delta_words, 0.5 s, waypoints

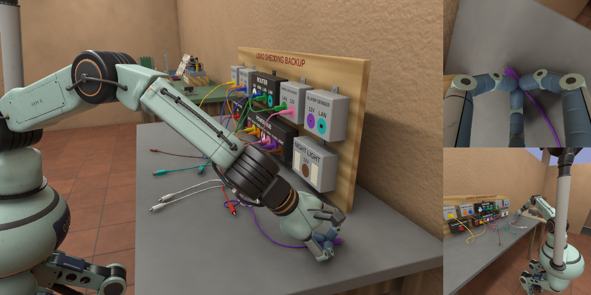R 206 414 520, 65 74 17, -71 67 -19, 6, tips 0 -9 133, 11 5 133, -10 5 133. Base. Camera 424, -1 35 93, 100 4 0

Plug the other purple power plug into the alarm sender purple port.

R up 7 close 6t500502498i495498495m506497495
